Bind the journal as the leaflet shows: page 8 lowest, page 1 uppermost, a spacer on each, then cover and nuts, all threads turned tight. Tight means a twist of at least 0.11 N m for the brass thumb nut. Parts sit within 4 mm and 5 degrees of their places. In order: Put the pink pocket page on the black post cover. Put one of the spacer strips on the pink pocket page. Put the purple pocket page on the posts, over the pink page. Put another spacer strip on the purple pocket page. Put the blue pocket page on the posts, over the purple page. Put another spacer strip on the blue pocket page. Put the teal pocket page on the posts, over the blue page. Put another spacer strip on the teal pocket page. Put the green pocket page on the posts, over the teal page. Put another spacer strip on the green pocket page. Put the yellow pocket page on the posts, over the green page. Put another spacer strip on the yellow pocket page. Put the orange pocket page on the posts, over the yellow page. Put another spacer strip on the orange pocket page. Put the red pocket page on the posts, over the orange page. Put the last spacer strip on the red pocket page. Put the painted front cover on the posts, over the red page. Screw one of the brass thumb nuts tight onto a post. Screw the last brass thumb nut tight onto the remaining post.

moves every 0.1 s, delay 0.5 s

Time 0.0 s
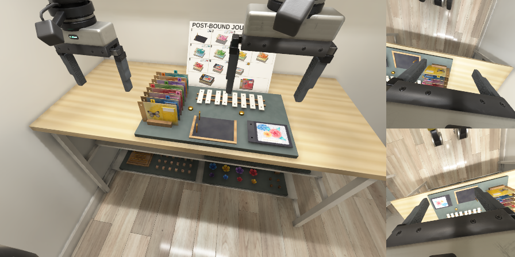C548 R531548314500600500402500521110e593504278 L448559337500600500402500521110e396498288 E512547

hold
B500500504
B500500516
B500500532
L498500500 B500500547
R498500500 B500500558
L499500499 B500500566
B500500570
B500500570
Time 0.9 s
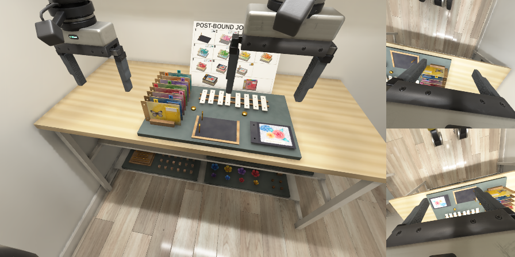C548 R531548314500600500402500521110e593504278 L448559337500600500402500521110e395498288 E512547

B500500566
L500500500 B500500558
B500500547
B500500533
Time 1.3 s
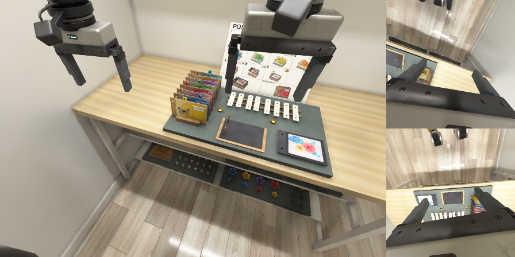C548 R531548314500600500402500521110e592504278 L448559337500600500402500521110e395498288 E512547

R501500500 L501500500 B500500517
L502500501 B504500504
R502500500 B513500499
B526500499
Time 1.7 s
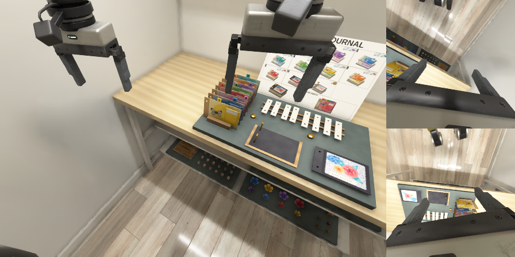C548 R531548314500600500402500521110e593504278 L448559337500600500402500521110e395498288 E512547

B539500500
B550500501
B557500501
B561500501
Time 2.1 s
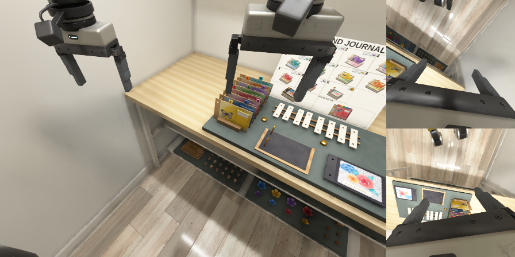C547 R531548314500600500402500521110e593504279 L448559338500600500402500521110e396498289 E512547

B563500500
B562500500
B558500500
B551500501
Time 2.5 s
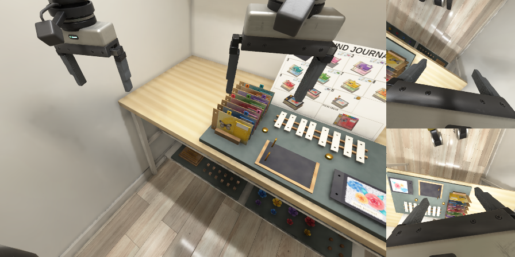C548 R531548314500600500402500521110e593504278 L448559337500600500402500521110e396498288 E512547

B541500501
B530500500
B517500500
B506500497
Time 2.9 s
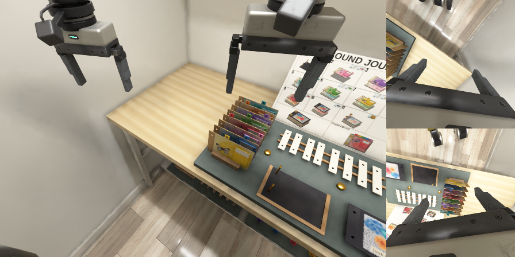C548 R531548314500600500402500521110e593504278 L448559337500600500402500521110e396498288 E512547

B500500487
B499500471
L502500500 B499500454
L502500501 B500500441
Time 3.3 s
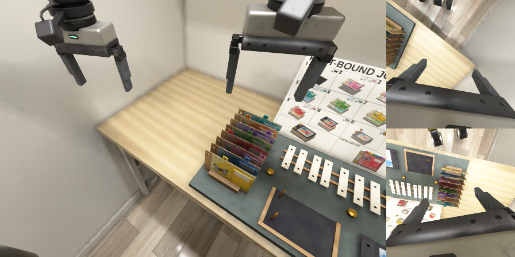C548 R531548314500600500402500521110e593504278 L448559337500600500402500521110e396498287 E512547

R501500499 B501500434
R501500499 B501500433
B500500437
L500500500 B500500445
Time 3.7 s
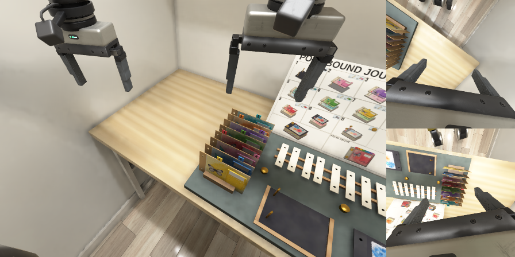C548 R531548314500600500402500521110e593504278 L448559337500600500402500521110e396498288 E512547

B500500458
B500500474
R499500501
L498500499
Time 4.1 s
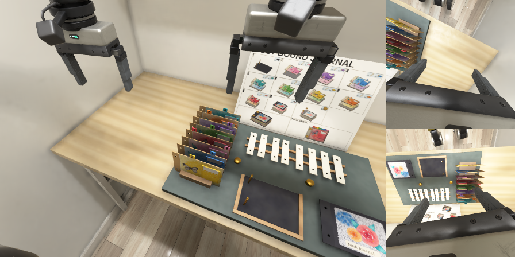C548 R532548314500600500402500521110e593504278 L448559337500600500402500521110e396497288 E512547

R498500500
hold
hold
hold
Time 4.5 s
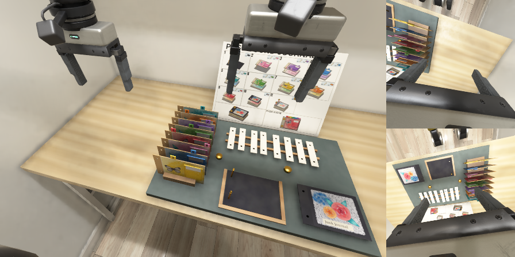C548 R531548314500600500402500521110e593504278 L448559338500600500402500521110e396497288 E512547

R500503500e500503500 L500504500e500503500
R500511500e500511500 L500511500e500511500
R500519500e500519500 L500518500e500518500
R500521500e500521500 L500520500e500521500
R500517500e500518500 L500517500e500519500
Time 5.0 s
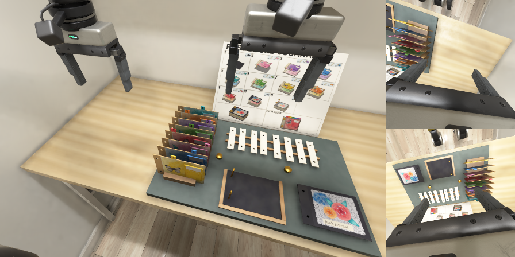C548 R531548314500600500402500521110e593504278 L448559337500600500402500521110e396498288 E512547

R500510500e500511500 L500510500e500511500
hold
hold
R500500500
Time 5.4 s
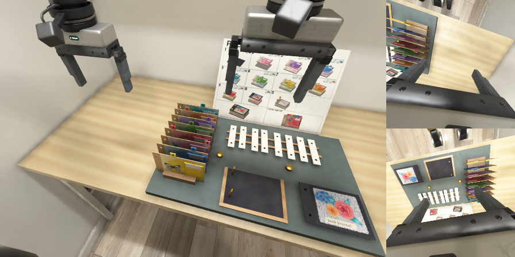C548 R531549314500600500402500521110e593506278 L448559337500600500402500521110e396499288 E512547

hold
L500501500
E489503
E464510
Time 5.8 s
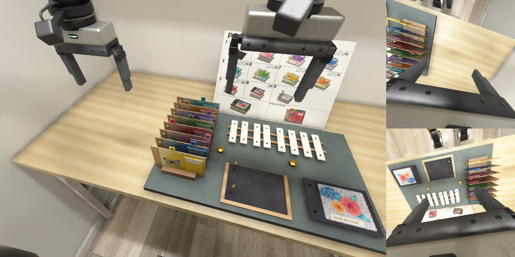C548 R531548314500600500402500521110e593505278 L448559337500600500402500521110e396498288 E512547

E433518
E411524
E408524
E429519
hold
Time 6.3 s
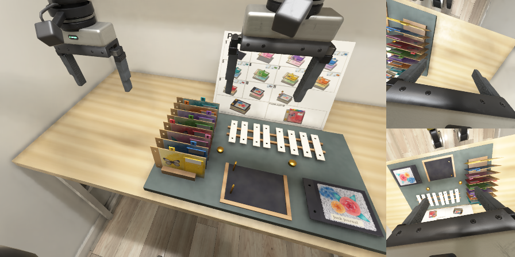C548 R529548315500600500402500519110e592505280 L445559336500600500402500519110e394498286 E510547

hold
hold
hold
hold
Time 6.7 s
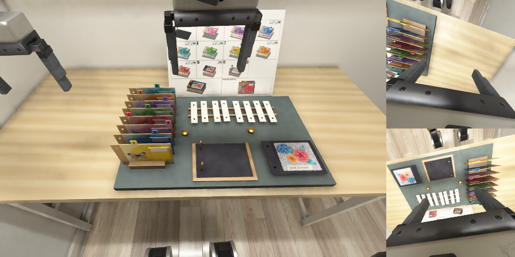C553 R498546321500600500401500484110e568503310 L412557313500600500401500484110e381496247 E490553

hold
hold
hold
L498499500501501501500
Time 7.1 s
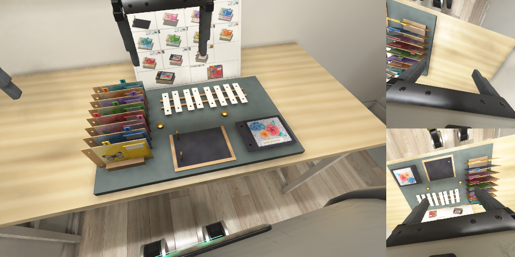C555 R489546321500600500403500474110e560502317 L404556304500600500403500474110e380495236 E485554

L496499500502502502500
L494498500503503503500
L491497501504504505500
L489495501505505507500
L486494501506507508500e500496489
L484493501507508509500e500496486
L483491501508510511500e499498484
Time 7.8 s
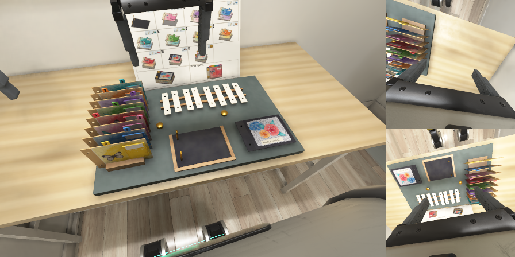C555 R489546321500600500403500474110e560502317 L403556304498600502403499476110e380495235 E485554

L483489502509511512500e498499483
L482487503509512514500e498500482
L482485504510514516500e498501480
L482483505511517518500e498503479
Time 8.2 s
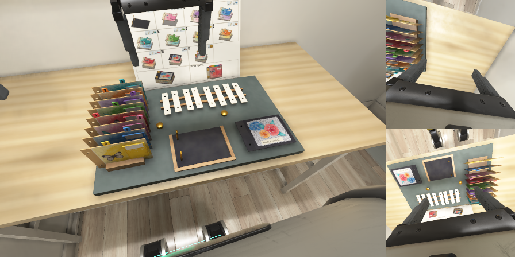C555 R489546321500600500403500474110e560502317 L398554305488599511402490484110e379494230 E485554

L484480508512519519500e497505478
L487479511512520520500e497506480
L492479513511522523500e497507481
L497478513511524525500e498509483
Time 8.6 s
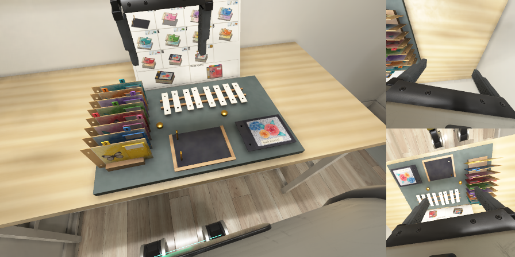C555 R489546321500600500403500474110e560502317 L390549306473592527404472499110e379494222 E485554

L503475513511525527500e498510483
L510473513511526528500e498510484
L518472512511528531500e498512485
L526471510511529533500e498514486
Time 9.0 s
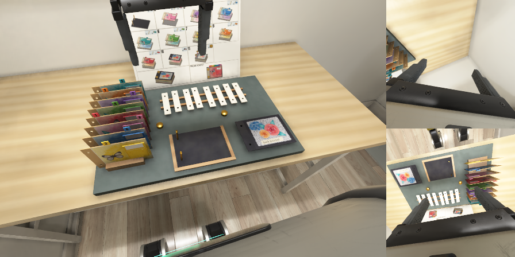C555 R489546321500600500403500474110e560502317 L384540310460575552419445518110e377497214 E485554

L535470508512529535500e497516487
L543470505513530537500e497518489
L550470502515531540500e497519492
L554473499517532544500e496520493
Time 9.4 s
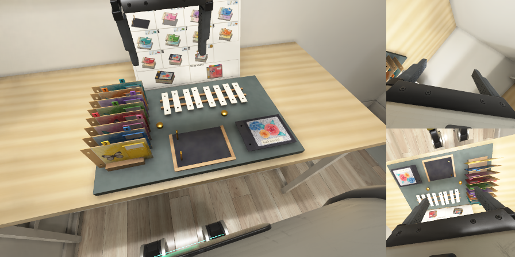C555 R489546321500600500403500474110e560502317 L387529315460547579458414530110e376501206 E485554

L556479495517532546500e496521496
L556487490518530546500
L555497484519529547500
L553508479520529548500
